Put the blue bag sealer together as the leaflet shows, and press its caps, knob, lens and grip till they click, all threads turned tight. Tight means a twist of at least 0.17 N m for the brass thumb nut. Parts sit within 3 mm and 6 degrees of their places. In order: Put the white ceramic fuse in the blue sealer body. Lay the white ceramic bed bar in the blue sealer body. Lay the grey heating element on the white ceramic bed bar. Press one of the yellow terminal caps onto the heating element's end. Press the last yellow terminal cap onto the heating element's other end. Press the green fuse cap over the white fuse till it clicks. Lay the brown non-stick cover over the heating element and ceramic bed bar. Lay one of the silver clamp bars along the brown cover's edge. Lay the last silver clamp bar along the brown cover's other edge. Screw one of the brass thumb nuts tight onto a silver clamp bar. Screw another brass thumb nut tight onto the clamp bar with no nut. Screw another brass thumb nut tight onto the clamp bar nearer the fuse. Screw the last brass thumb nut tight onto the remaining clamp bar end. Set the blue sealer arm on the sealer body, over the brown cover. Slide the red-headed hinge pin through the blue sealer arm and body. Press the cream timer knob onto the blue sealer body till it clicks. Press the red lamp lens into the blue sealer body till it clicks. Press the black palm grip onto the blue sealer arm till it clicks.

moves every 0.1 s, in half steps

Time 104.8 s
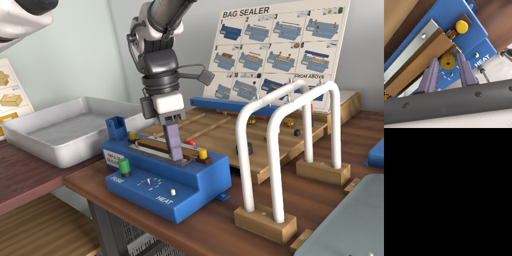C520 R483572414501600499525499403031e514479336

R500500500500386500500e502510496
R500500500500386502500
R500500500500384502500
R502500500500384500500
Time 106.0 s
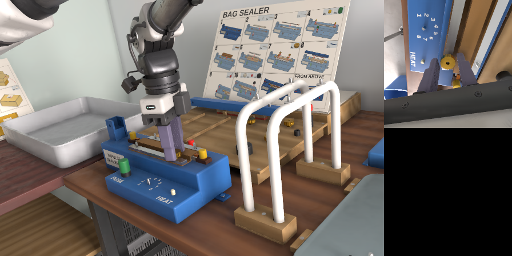C520 R483572414501600500527500596031e514481335

R500500500500384500500
R500500500498386500500e504510498
R500500502498386500500
R500500502500386500500
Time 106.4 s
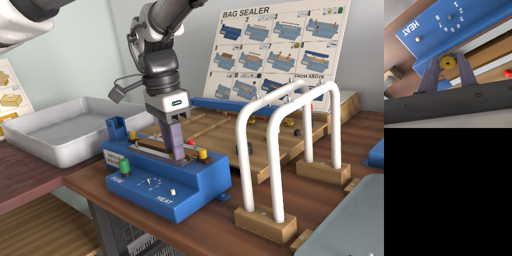C520 R483572414501600500447501585031e515483335

R500500500500384500500
R500500498500384500500
R500500500500392500500
R500500500500432500500
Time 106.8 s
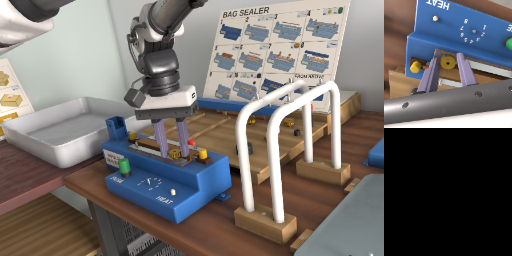C520 R483572414501600500402501519031e514483335

R500500500498474500500
hold
R500500500500500500483
hold
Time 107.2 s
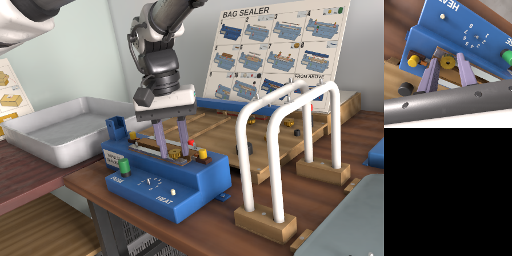C520 R483572414500600499400500507031e514483335

hold
hold
hold
hold
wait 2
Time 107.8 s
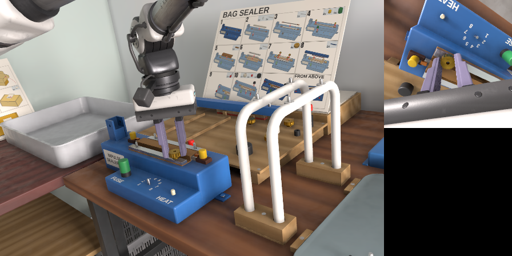C520 R483572414500600500400500507023e514483335

R500500500500544500500
R500500500500590500500
R500500500500608500500
R500500500500608500500
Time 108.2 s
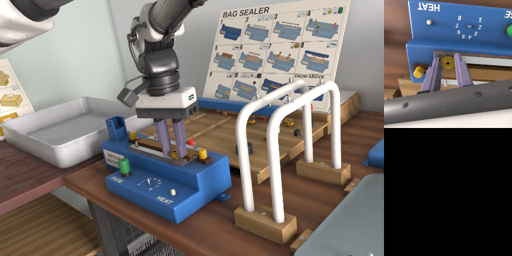C520 R483572414500600500416500555023e514482335

R500500500500610500500
R500500500500610500500
R500500500500610500500
R500500500500610500500
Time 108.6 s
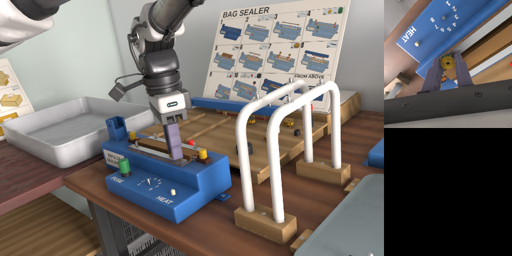C520 R483572414500600500471500596023e514482335

R500500500500610500500
R500500502500610500500e500504502
R500500502500610500500
R500500502500610500500
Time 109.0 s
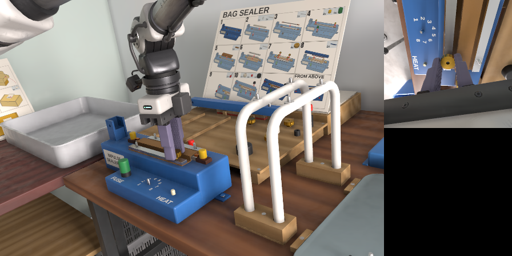C520 R483572413500600500557500582023e514482335

R500500502500610498500
R500500502500610498500
R500500502500608500500
R500500502502610500500
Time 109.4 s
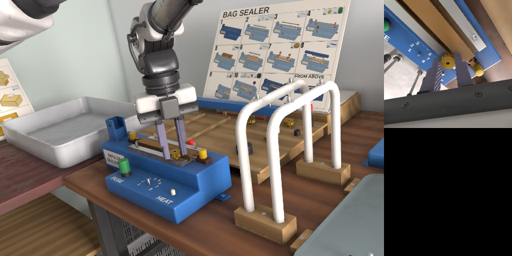C520 R483572413500600499599500517023e514481335

R500500502502610500500
R500500502500610500500
R500500502500610500500
R500500502500610498500
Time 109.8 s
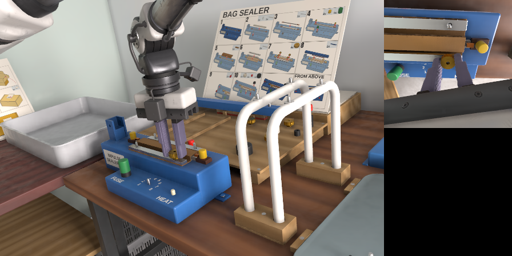C520 R483572413500600499586500450023e514480336

R500500502500610498500
R500500502500610500500
R500500502502610500500
R502500502500610498500
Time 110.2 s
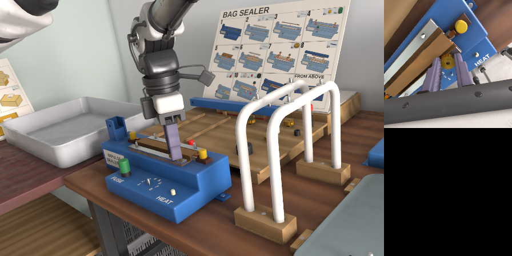C520 R483572413500600499524499403023e514479336

R502500502500610500500e500502500
R500500502500610500500
R500500502500610500500
R500500500500602498510
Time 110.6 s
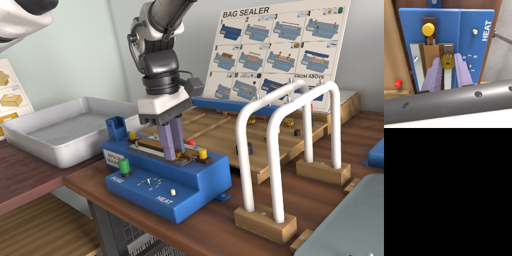C520 R483572414500600499448499415023e514479336

R500498500500564500508
R500498500500524500500
hold
hold
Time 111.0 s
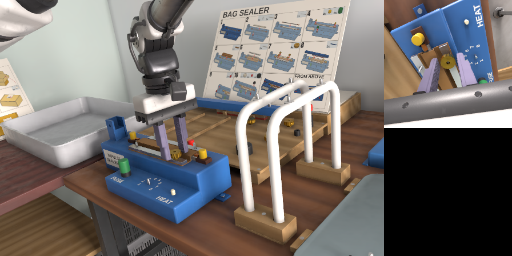C520 R483572414500600499419500441031e514478336

R500502500500500500500
hold
hold
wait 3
R500500500500454500500
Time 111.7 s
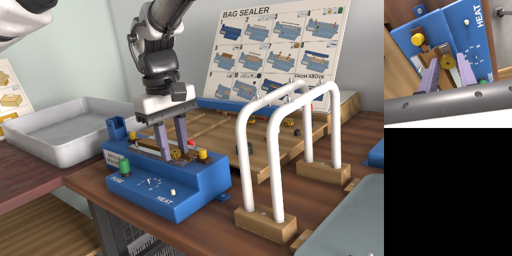C520 R483572414500600499419500441031e514478336

R500500500500408500500
R500500500500386500500
R500500500500384500500
R500500500500384500500
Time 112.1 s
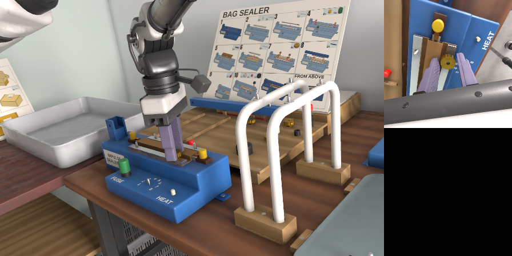C520 R483572414501600499480500402031e514479336

R500498500500386500500e502510496
R500498500500386500500
R500500500500386500500
R500502500500384500500
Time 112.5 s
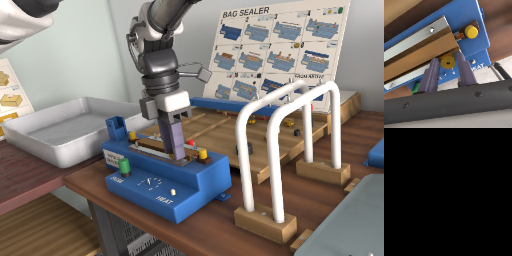C520 R483572414501600500559499419031e514480336

R500502500500384500500
R502500500500386500500
R502500500500386500500
R500500500498386500500
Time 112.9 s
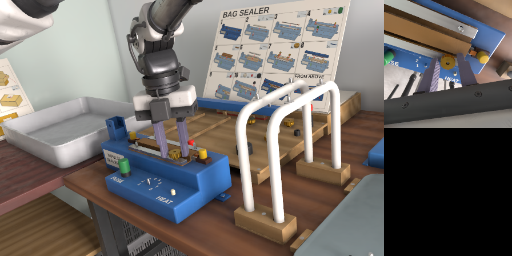C520 R483572414501600500599499489031e514481335

R500500500498384500500
R500500500500384500500
R500500500500386502500e502510496
R500500500500386502500
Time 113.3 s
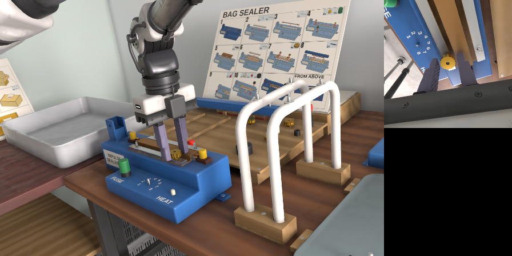C520 R483572414500600500575500567031e514481335

R500500500500384500500
R500500500500384500500
R498500500500386500500
R500500502500386500500
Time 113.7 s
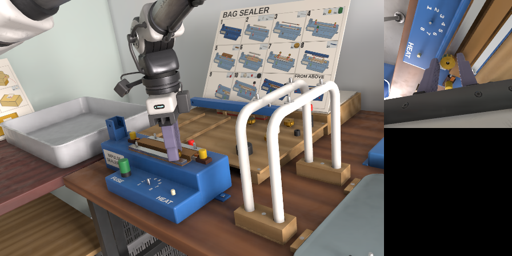C520 R483572414500600500501500600031e514482335

R500500500500384500500
R500500500500384500500
R500500500500386500500e502508496
R500500500500386500500
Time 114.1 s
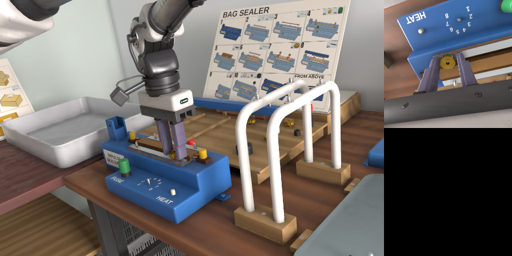C520 R483572414500600500433500575031e514482335

R500500500498386500500
R500500500498384500500
R500500500500392500500
R500500500500432500500
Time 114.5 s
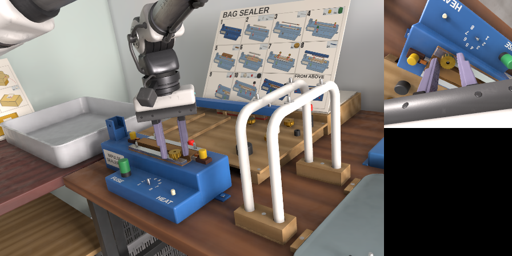C520 R483572414500600500400500492031e514483335

R500500500500474500500
hold
R500500500500500500483
hold
hold
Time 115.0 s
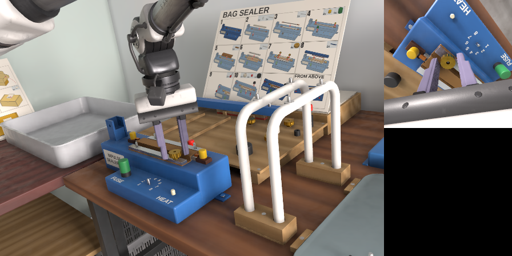C520 R483572414500600500402500481031e514483335

hold
hold
hold
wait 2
R500500500500546500500
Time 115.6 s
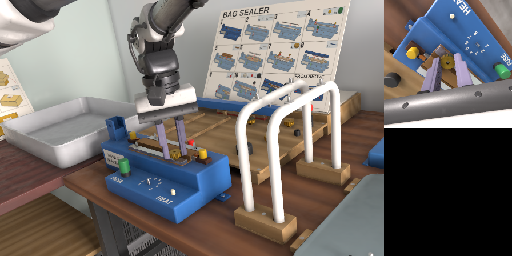C520 R483572414500600500402500481023e514483335

R500500500500592500500
R500500500500614500500
R500500500500616500500
R500500500500616500500
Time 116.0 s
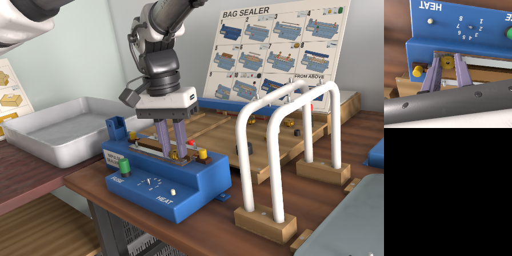C520 R483572414500600500415500552023e514482335

R500500500500614498500
R500500500500614498500
R500500500500614500500e500504500
R498500500500616500500
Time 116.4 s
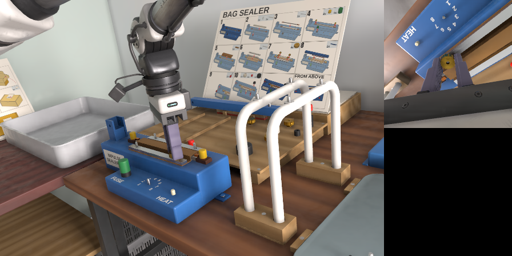C520 R484572414500600500481500598023e514482335

R498500500500616500500
R498500502500614500500
R498498502500614500500
R498498502500616500500
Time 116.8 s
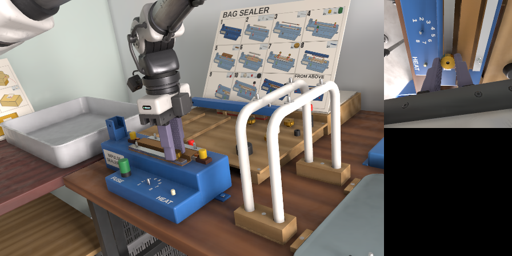C520 R484572413500600499551500586023e514482335

R500498502500616500500
R500498502502614500500
R500498502502614500500
R500498502500616498500
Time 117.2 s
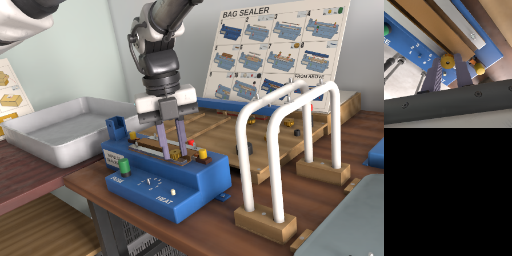C520 R483572413500600499598500520023e514481335

R500498502500616498500
R500498502502614498500e500502500
R500498502502614498500
R500498502500616500500
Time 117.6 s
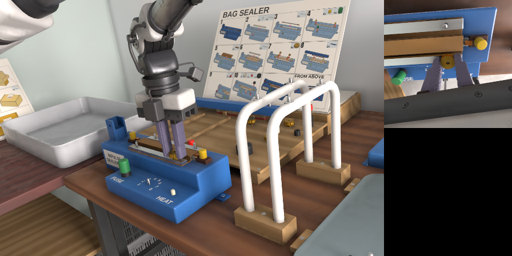C520 R483572413500600500581499441023e514481335

R502498502500616500500
R502498502500616500500
R502498502500616498500
R502498502500614498500
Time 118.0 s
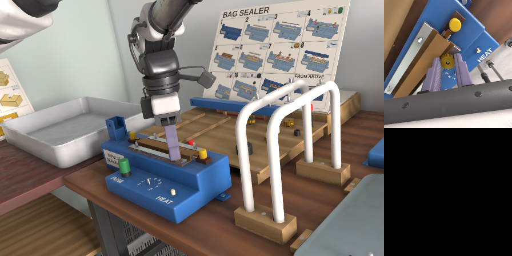C520 R483572414500600500499500400023e514480336

R502498502500614498500
R502498502500616500500
R502498500500608500510
R502498500500568500508
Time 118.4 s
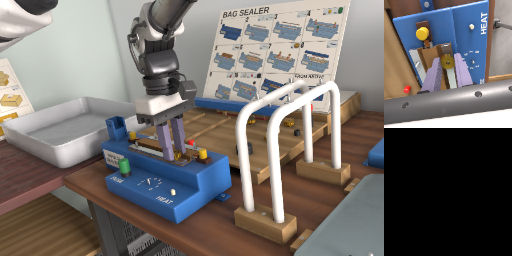C520 R483572414500600500433500426023e514479336

R502498500500526498500
hold
hold
hold
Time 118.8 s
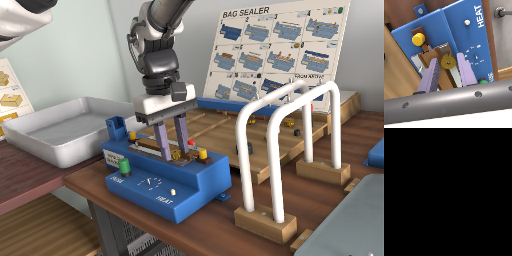C520 R484572414501600500419501441031e514478336

hold
hold
R498500500500456502500
R498500500500412502500
R500500500500392500500
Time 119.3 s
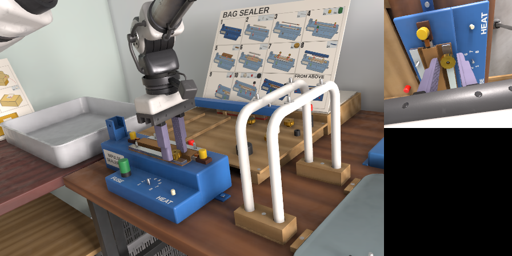C520 R483572414500600500441500419031e514479336

R502500500500392500500
R500500500500390500500
R500500500500390500500
R500500500500390500500e502508500
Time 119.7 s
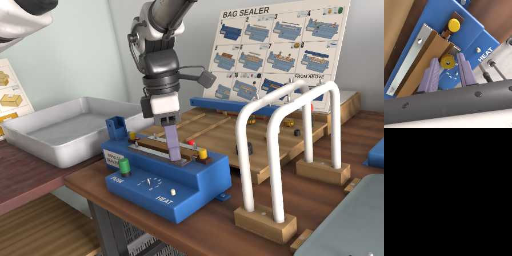C520 R483572414500600500506500400031e514479336

R500500500500390500500
R500500500500390500500
R500500500500390500500
R500500500500390500500
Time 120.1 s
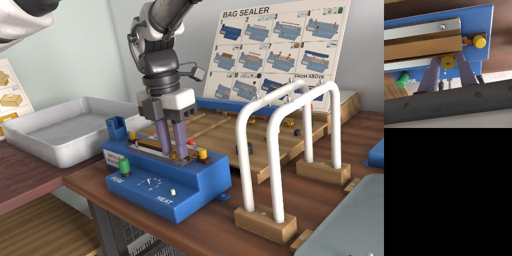C520 R483572414500600499576499435031e514480336

R500500500500392500500
R500500500500392500500
R500500500500390500500e502510496
R500500500500390500500
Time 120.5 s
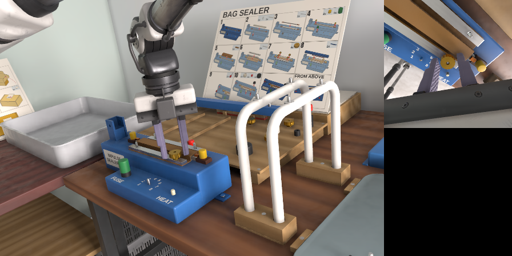C520 R483572414501600500600499508031e514481335

R500500500500390500500
R500500500500390500500
R500500500500390502500
R500500500500390502500
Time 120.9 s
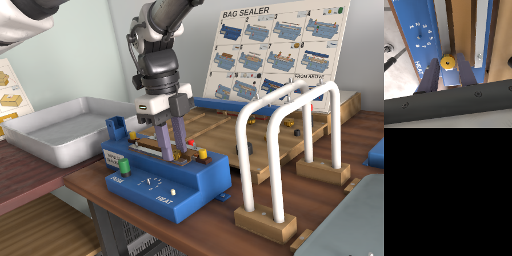C520 R483572414501600500563500577031e514482335

R500500500500390500500
R500500500500390500500
R500500500500398500500
R500500500500436500500
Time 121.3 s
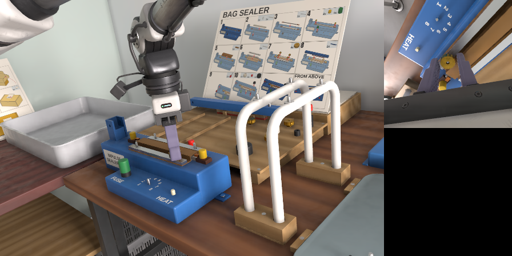C520 R483572414500600500481500598031e514482335

R500500500500476500500
hold
R500500500500500500483
hold
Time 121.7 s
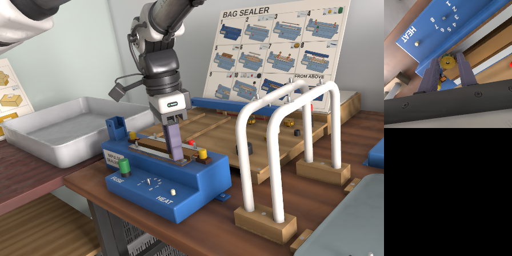C520 R483572414500600500470500595031e514482335

hold
hold
hold
hold
R500500500500542500500
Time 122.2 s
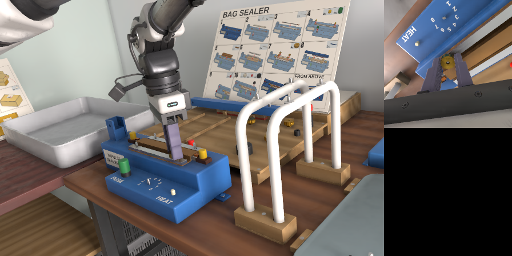C520 R483572414500600500473500596023e514482335

R500500500500584500500
R500500502500602500500
R500500502500604500500
R500500502500604500500e500504502
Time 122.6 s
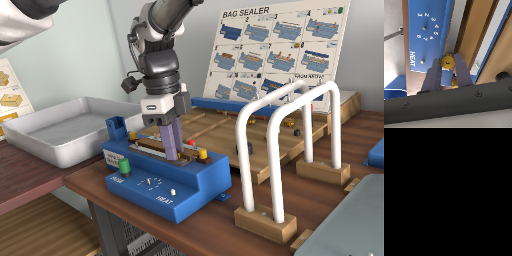C520 R483572413500600500544500590023e514481335

R500500502500604500500
R500500502500604500500
R500500502500604500500
R500500502500604500500
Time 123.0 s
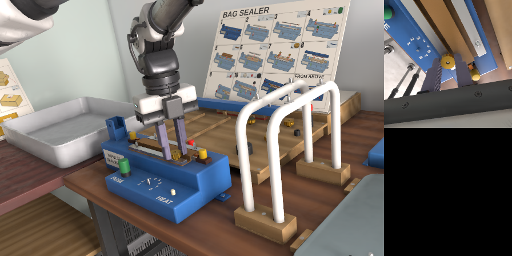C520 R483572413500600500594500535023e514481335

R500500502500604500500
R500500502500604500500
R500500502500604500500
R500500502500604500500
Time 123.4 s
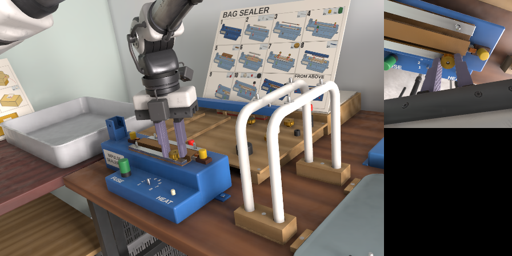C520 R483572413500600500592500461023e514481335

R500500502500604500500
R500500502500604500500
R500500502500604500500
R500500502500604500500
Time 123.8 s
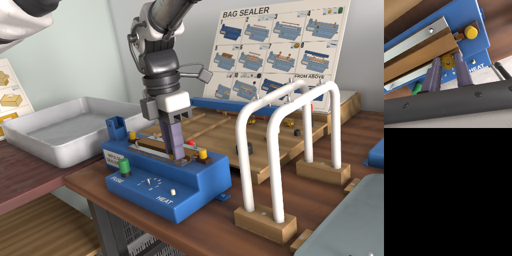C520 R483572414500600500541500409023e514480336

R500500500500604500500
R500500500500606500500
R500500500500600500500
R500500502500566500500
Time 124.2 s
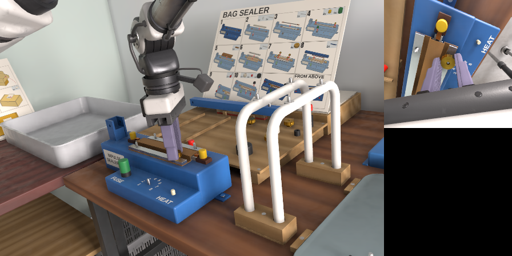C520 R483572413500600500472500404023e514479336

hold
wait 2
R500500502500500500510
R500500502500500500509
hold
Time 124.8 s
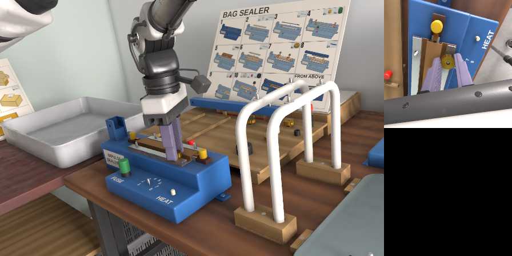C520 R483572414500600499467500406028e514479336

hold
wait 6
R500500500500500500482
hold
hold
